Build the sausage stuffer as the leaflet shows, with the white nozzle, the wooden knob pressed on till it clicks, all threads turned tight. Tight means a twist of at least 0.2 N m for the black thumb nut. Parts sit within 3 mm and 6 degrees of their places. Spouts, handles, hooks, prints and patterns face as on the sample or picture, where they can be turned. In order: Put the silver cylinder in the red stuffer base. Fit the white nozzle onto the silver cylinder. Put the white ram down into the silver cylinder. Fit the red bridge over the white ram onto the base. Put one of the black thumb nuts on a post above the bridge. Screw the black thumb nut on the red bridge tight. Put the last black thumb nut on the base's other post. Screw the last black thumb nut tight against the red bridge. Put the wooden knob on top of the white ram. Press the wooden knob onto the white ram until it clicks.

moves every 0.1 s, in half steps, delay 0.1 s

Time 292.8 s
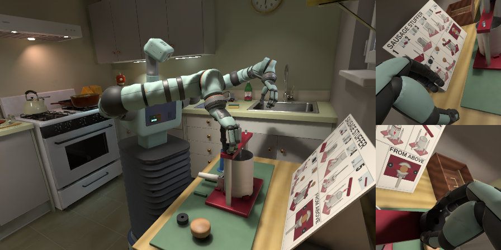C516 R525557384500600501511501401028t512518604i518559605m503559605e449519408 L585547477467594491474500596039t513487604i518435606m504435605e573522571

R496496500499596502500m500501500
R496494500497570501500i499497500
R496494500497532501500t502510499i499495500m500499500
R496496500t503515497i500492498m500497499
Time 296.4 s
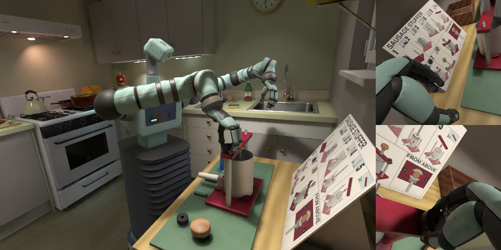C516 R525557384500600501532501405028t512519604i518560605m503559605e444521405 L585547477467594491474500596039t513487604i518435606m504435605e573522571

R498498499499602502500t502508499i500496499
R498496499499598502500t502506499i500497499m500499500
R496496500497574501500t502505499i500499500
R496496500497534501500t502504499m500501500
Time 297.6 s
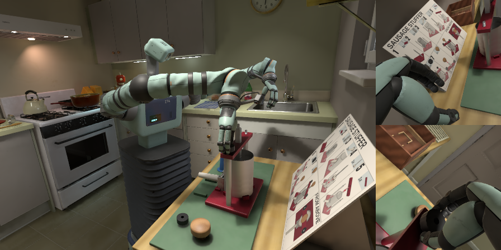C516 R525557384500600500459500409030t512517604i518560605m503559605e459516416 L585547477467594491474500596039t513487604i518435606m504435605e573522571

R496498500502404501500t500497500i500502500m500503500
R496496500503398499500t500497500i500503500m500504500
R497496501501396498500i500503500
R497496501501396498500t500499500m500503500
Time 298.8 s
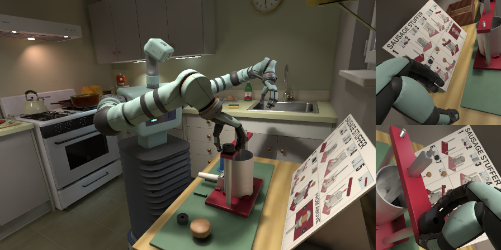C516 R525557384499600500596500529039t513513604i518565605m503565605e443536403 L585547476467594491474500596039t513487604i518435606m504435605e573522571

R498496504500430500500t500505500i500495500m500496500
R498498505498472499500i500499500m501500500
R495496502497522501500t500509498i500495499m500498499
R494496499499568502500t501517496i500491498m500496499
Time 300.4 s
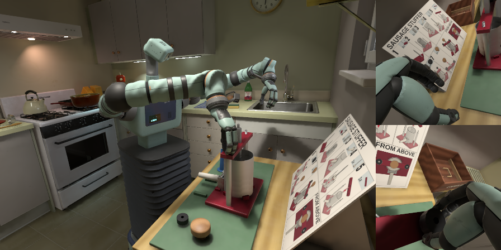C516 R525558384501600502505502400028t509518604i518559605m503558604e448519408 L585547477467594491474500596039t513487604i518435606m504435605e573522571

R498492499497574501500m501500500
R496494500500542500500t503509499i500496500m500498500
R493494501t501505499i500497499m500498499
R493494501499496502500t500499500i500500499m500499500
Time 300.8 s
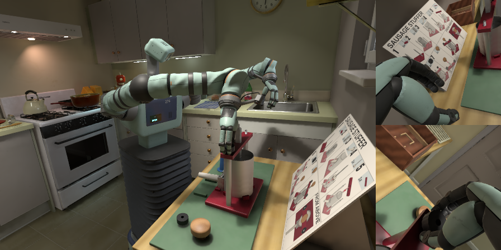C516 R526557384500600501454501411029t513518605i518559605m503560605e462515418 L586547477467594491474500596039t513487604i518435606m504435605e573522571

R493496501499470502500t500498500i500502500m500501500
R495498502500432500500t499498500i500502500m500502500
R496498500501406498500t499498500i500503500m500503500
R496496500501398498500t499497500i500503500m500503500
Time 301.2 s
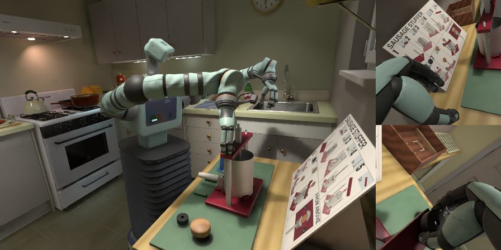C516 R525557384499600500478500403032t513516605i518561605m503561605e455516413 L586547477467594491474500596039t513487604i518435606m504435605e573522571

R497496501501396498500i500503500m500503500
R499498502501394498500
R500496500500394500500i500502500m500502500
R497496501500396500500
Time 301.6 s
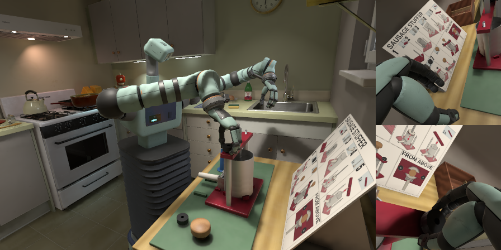C516 R525557384499600500561501421038t513513605i518564605m503564605e436527401 L585547477467594491474500596039t513487604i518435606m504435605e573522571

R496498500503396499500
R496498498503396499500
R498498499501396498500
R499498502501396498500
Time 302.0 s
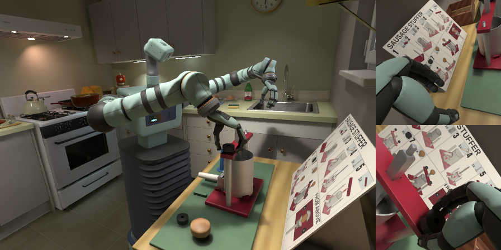C516 R525557384499600500599501488039t512513605i518565605m503565605e435535400 L585547477467594491474500596039t513487604i518435606m504435605e573522571

R498496504501400498500
R497496503501408498500
R497498503500424500500
R496498505498458499500
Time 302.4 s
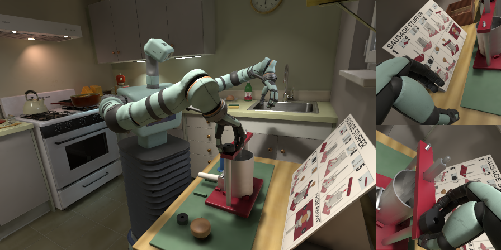C516 R525557384500600501582499557039t512513605i518565605m503565605e452533407 L585547476467594491474500596039t513487604i518435606m504435605e573522572

R496496505497486501500
hold
hold
R495498502500502500500
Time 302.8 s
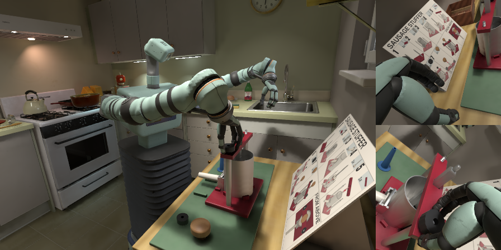C516 R526557384500600500574500567039t512513605i518565605m503565605e454531409 L585547477467594491474500596039t513487604i518435606m504435605e573522572

hold
hold
hold
hold
R492498503
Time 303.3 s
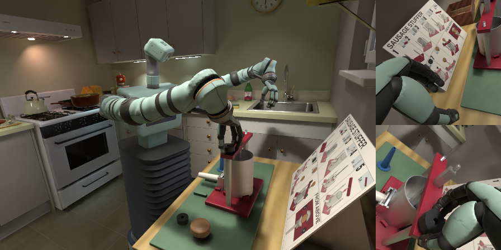C516 R526557384500600500575500566039t512513605i518565605m503565605e454531409 L585547477467594491474500596039t513487604i518435606m504435605e573522572

hold
hold
Rt500502500i500499500m500499500
Rt500506500i500496500m500495500
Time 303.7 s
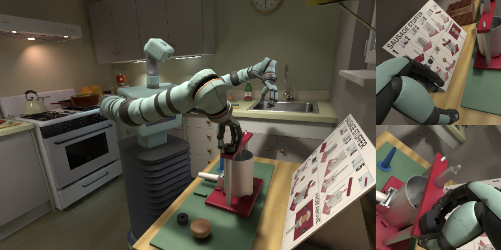C516 R525557384500600500575500566039t512513605i518565605m503565605e454532409 L585547477467594491474500596039t513487604i518435606m504435605e573522572

hold
Rt500505500i500495500m500495500
Rt500500499i500496500m500495500
Ri500496500
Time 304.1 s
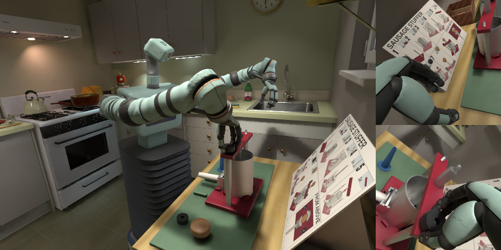C516 R525557384500600500575500566030t513517605i518560605m503560605e454532409 L585547477467594491474500596039t513487604i518435606m504435605e573522572

Rt501512498i500494499m500497499
Rt503529491i499485495m500493497
Rt505542482i499476491m501488495
R495496502500520500500t505541480i499475490m501487495
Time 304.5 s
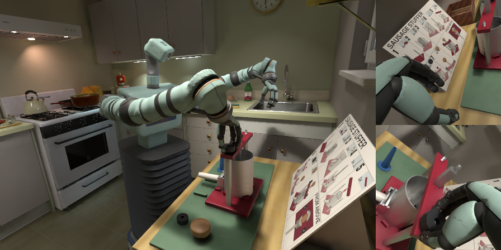C516 R525557384500600500575500566026t513520604i518559605m503558605e454532409 L585547477467594491474500596039t513487604i518435606m504435605e573522572

R497496503498548499500i499474489m501486494
R497496503499562497500t505538482i497476490m500486495
R497496503501566498500t506533486i496480492m500489496
R498496499500566500500t508528490i500483495m501491497
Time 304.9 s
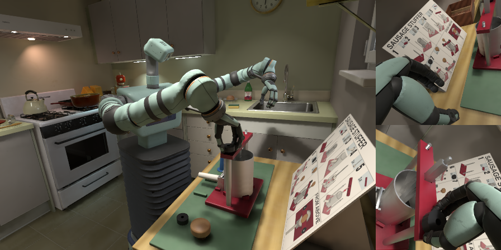C516 R525557385500600500595500530025t506521604i519557605m503559605e440537402 L585546477467594491474500596039t513487604i518435606m504435605e573522572

R499496497500568500500t511522493i498488496m501492497
R500496496501568498500t514517496i498491498m500493498
R498496495501568498500t515513498i497494499m500495499
R497496501500548500500t514511498i497494499m500495499
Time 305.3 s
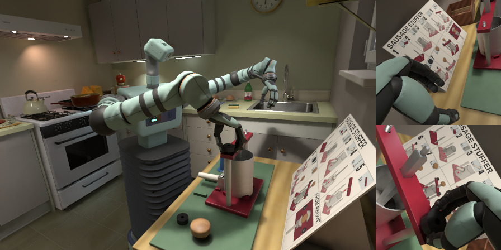C516 R525557384500600500598500480025t505521603i519559605m503557605e433534399 L585547476467594491474500596039t513487604i518435606m504435605e573522571

R498494505500520500500m500497499
Rt513510498m500498499
Rt513511498i499490498m500497499
Rt512513497i499489497
R499496508t506506500i500495499m500498500
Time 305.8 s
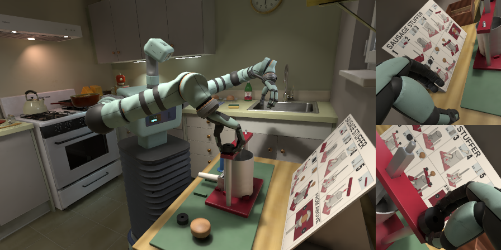C516 R525557383500600500596500472024t506522603i517559605m503557605e432533399 L585547476467594491474500596039t513487604i518435606m504435605e573522572

Rt500499500i500501500m500501500
hold
Rt501498500i500502500m500502500
Rt502498500i500502500m500502500
Rt502497500i500504500m500504500
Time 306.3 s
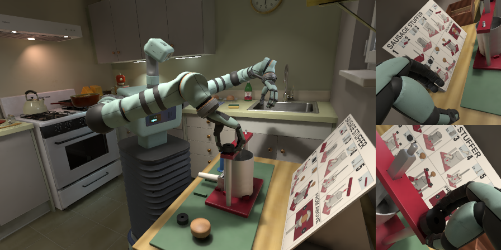C516 R525557384500600500596500472029t504519604i517562606m503559605e432533399 L585547477467594491474500596039t513487604i518435606m504435605e573522572

Rt505490501i500509500m500510500
Rt507490501i500506500
Rt506493501m500506500
Rt503498500
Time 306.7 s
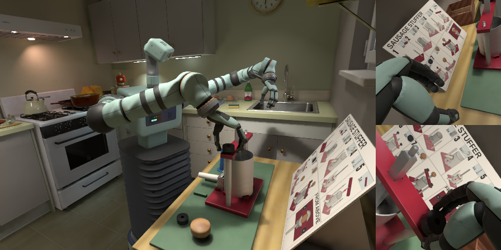C516 R525557384500600500596500472046t510510605i517569606m503568605e432533399 L585547477467594491474500596039t513487604i518435606m504435605e573522572

Rt501500500
hold
R497496501500494500500t501500500
R497496501500486500500
R497496501500484500500
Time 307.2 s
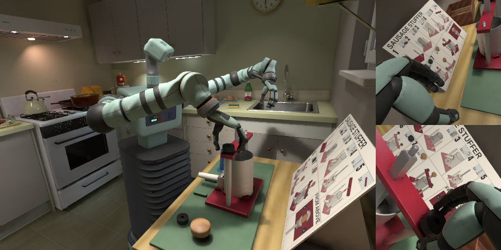C516 R525557385500600500597500475047t512509605i517569606m503569605e433534399 L585547477467594491474500596039t513487604i518435606m504435605e573522571

R497496501500484500500
R497498501499488497500
R496498500501494498500
R496496500500498500500
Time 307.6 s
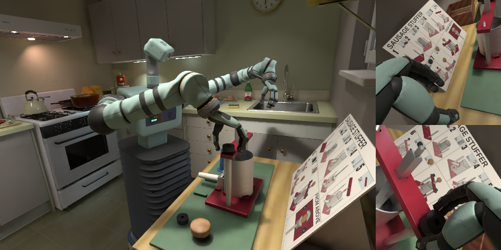C516 R525557384500600500599500485047t513509605i517569606m503569605e433535399 L585547477467594491474500596039t513487604i518435606m504435605e573522571

hold
hold
hold
hold
R500496500
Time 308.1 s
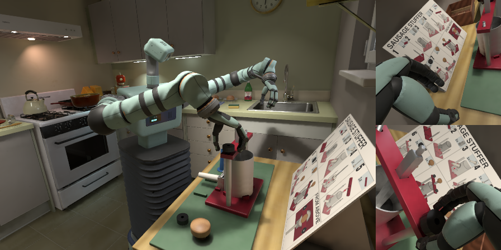C516 R525557384500600500599500486047t513509605i517569606m503569605e433535399 L585547477467594491474500596039t513487604i518435606m504435605e573522571

hold
R497498501
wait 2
Rt500504500i500496500m500496500
Rt500510500i500491500m500490500
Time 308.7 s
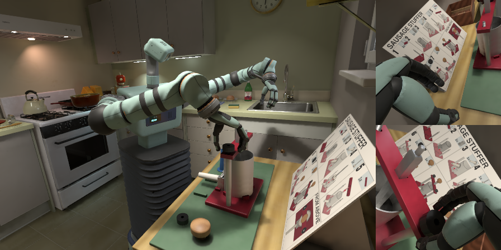C516 R526557384500600500599500486047t513509605i517569606m503569605e433535399 L585547477467594491474500596039t513487604i518435606m504435605e573522571

Rt500512500i500488500m500488500
Rt500502500i500498500m500499500
Rt501513497i500492498m500497499
Rt503528490i500483494m500494497
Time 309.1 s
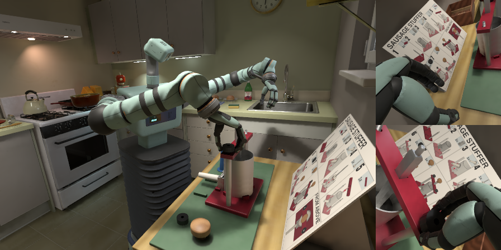C516 R526557384500600500599500485032t513516605i517561606m503561605e433535399 L585547477467594491474500596039t513487604i518435606m504435605e573522571

Rt505541481i499474489m501486495
Rm501489496
R500496500500510500500t505540481i500472489m501488496
R500496500500538500500
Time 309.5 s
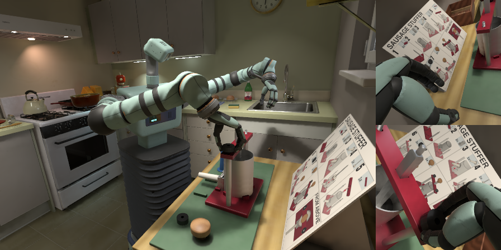C516 R525557384500600500599500483026t512519604i513558604m503557604e433535399 L585547477467594491474500596039t513487604i518435606m504435605e573522571

R498496499500562500500t505538482i504475490m500489496
R498496499500572500500t506534486i501479493m500491497
R498496499500576500500t508527490i499484495m500493498
R499494502500574500500t510521494i495489497m500496499
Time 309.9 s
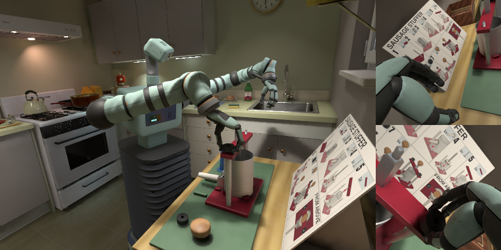C516 R525557384500600501578501437024t504521603i520557605m503557604e434529400 L585547477467594491474500596039t513487604i518435606m504435605e573522571

R498494499498564499500t514516496i497491497m500497499
R497494501498538499500t517512498i497494498m500498499
R498494504t515508499i498496499m499500500
Ri498494499m500501500
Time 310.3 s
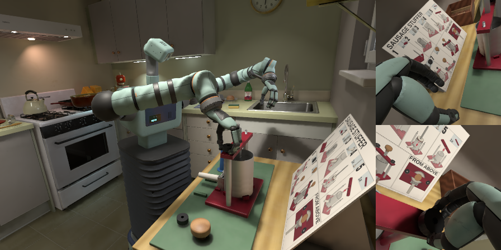C516 R525557383500600500555500417023t504521603i519558605m503556604e437525402 L585547476467594491474500596039t513487604i518435606m504435605e573522571

Rt514511498i498492498m500500501
Rt509508499i500494499m500499500
Rt501502500i501499500m500499500
Rt499499500i501501500m500501500
Rt500499500i501502500m500502500
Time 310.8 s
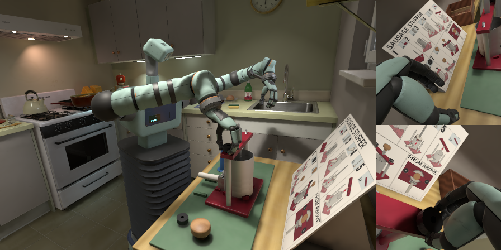C516 R524557383500600500555500417024t506520603i518558605m503556604e437525402 L585547476467594491474500596039t513487604i518435606m504435605e573522571

Rt501498500i500502500m500503500
Rt502498500i500503500m500503500
Rt504493500i500507500m500508500
Rt507488500i500510500m500513500
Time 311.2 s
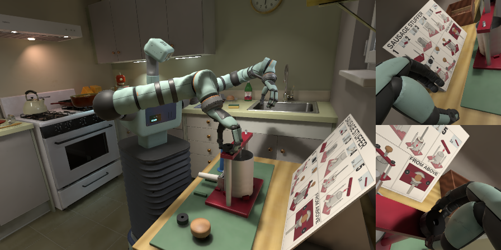C516 R526557384500600500555500417030t504517603i518561605m503559604e438524402 L585547477467594491474500596039t513487604i518435606m504435605e573522572

Rt507491501i500507500m500510501
Rt505495501i500504500
Rt502500501
Rt501501500
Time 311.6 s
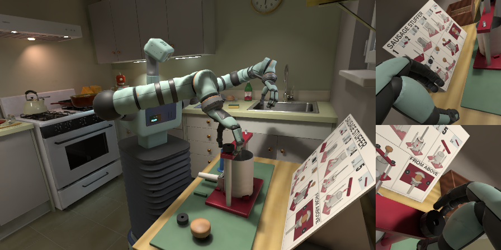C516 R526557384500600500555500417050t512507604i518569605m503570605e438525402 L585547477467594491474500596039t513487604i518435606m504435605e573522572

R497498501500494500500
R497498501500472500500
R497498501500444500500
R495496502500418500500
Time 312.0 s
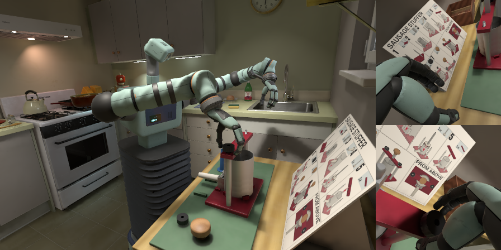C516 R526557384500600500572500431049t512508604i518570605m503570605e435527401 L585547477467594491474500596039t513487604i518435606m504435605e573522571

R496496500501410498500
R497498501501422498500
R497498501500442500500
R497496501500470500500
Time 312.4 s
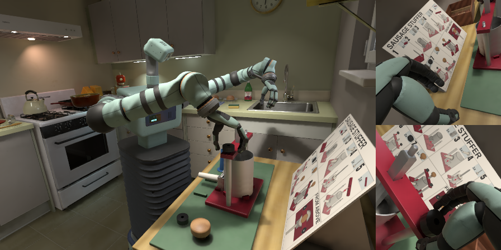C516 R525557384500600500598500482049t512508604i518570605m503570605e433534399 L585547476467594491474500596039t513487604i518435606m504435605e573522571

hold
hold
hold
Rt501505500i500496500m500496500
Rt501510500i500490500m500490500
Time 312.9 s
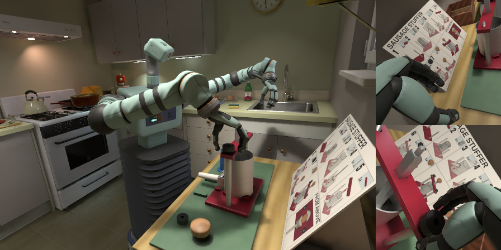C516 R525557384500600500599500485048t512509604i518569605m503570605e433534399 L585547477467594491474500596039t513487604i518435606m504435605e573522572

Rt500512500i500488500m500488500
Rt500503500i500497500m500497500
Rt501513498i499493499m500496499
Rt503527491i499484495m501493497
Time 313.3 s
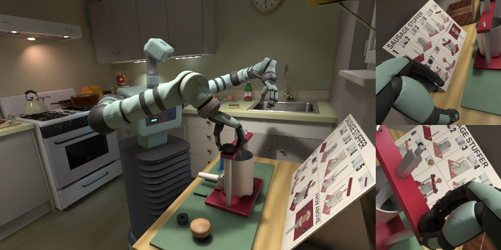C516 R525557384500600500599500485032t513516604i518561605m503561606e433534399 L585547477467594491474500596039t513487604i518435606m504435605e573522571

Rt505540482i499474490m501487495
hold
R500496500500508500500t505540481i498472489m500487496
R500496500500536500500t504539481i497473489
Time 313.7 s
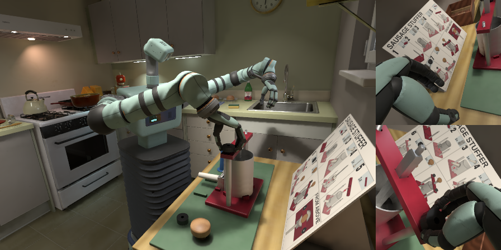C516 R525557384500600500598500483025t513520604i520558605m504558604e433534399 L585547477467594491474500596039t513487604i518435606m504435605e573522571

R500498500500562500500t504537483i497476491m500489497
R498498499500574500500t506532487i497480493m501491497
R497498497500576500500t510527491i498484495m501493498
R497498497498574499500t513520494i496489497m500494498
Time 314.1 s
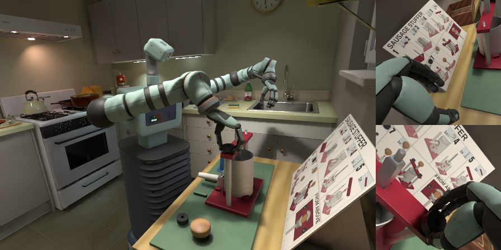C516 R526557385500600501582501442024t504521603i520556605m504559605e433530400 L585547477467594491474500596039t513487604i518435606m504435605e573522571

R496496498498564499500t516515497i498492498m500496499
R496496498500538500500t516511498i498494498m499498499
R500496504t514508499i499495499m499500500
Rt513507499m500501500
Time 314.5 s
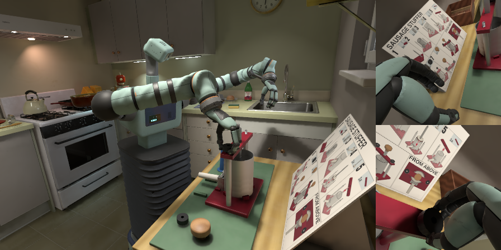C516 R524557383500600500555500417023t506521603i518558605m503556604e437524402 L585547476467594491474500596039t513487604i518435606m504435605e573522571

Rt513510498i499493498
Rt509508499i499494499m500499500
R506496507500500500500t502502500i500499500m500499500
Rt500499500i500501500m499500500
R505496509t500499500i501502500m500502500
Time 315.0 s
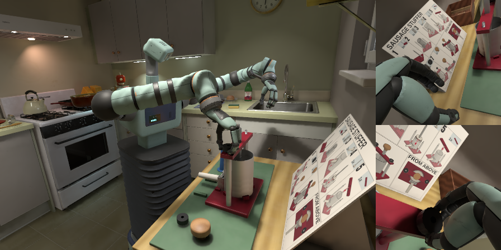C516 R525557383500600500555500417025t504520603i517559605m503556604e437524402 L585547476467594491474500596039t513487604i518435606m504435605e573522571

Rt502498500i501503500m500503500
Rt502498500i500503500m500504500
Rt504494500i500507500m500508500
Rt506489501i500510500m500513501
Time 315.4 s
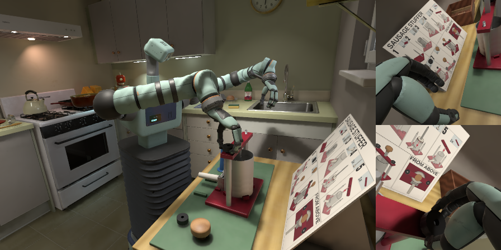C516 R526557384500600500555500417033t505516603i518563605m503561604e438524402 L585547477467594491474500596039t513487604i518435606m504435605e573522572

Rt507490501i500508500m500510501
Rt505495501
hold
hold
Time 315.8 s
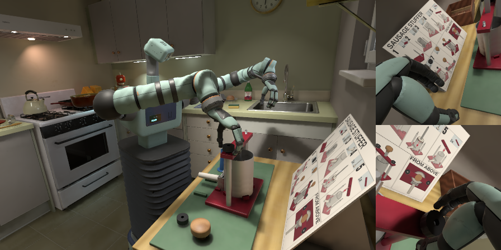C516 R526557384500600500555500417050t512507604i518571605m503570605e438524402 L585547477467594491474500596039t513487604i518435606m504435605e573522572

R496498500500494500500
R496498500500472500500
R497498501500444500500
R497498501500420500500
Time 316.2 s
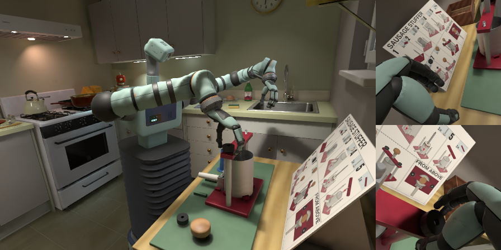C516 R526557384499600500572500431050t512508604i518571605m503570605e435527401 L585547477467594491474500596039t513487604i518435606m504435605e573522571

R496496500501410498500
R496496500501420498500
R497498501501442498500
R499498502500470500500
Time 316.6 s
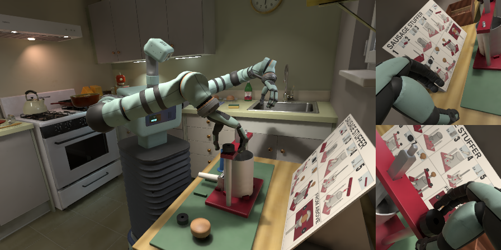C516 R525557384500600500598500481050t512508605i518571605m503570605e433534399 L585547476467594491474500596039t513487604i518435606m504435605e573522571

hold
hold
hold
Rt500505500i500496500m501496500
Rt500511500i500491500m501490500
